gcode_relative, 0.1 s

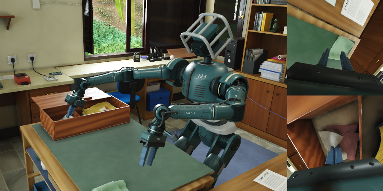R 678 -447 86, 45 -1 -89, -89 -1 -45, 3. L 646 299 152, 37 7 -93, 91 17 38, 35. Base. Camera 1230 1089 764, -55 -77 -32, -82 57 3

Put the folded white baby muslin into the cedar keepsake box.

T1 G91 G1 X-2.0 Y0.2 Z-2.6 A-0.4 B1.4 C-0.5 S0.0
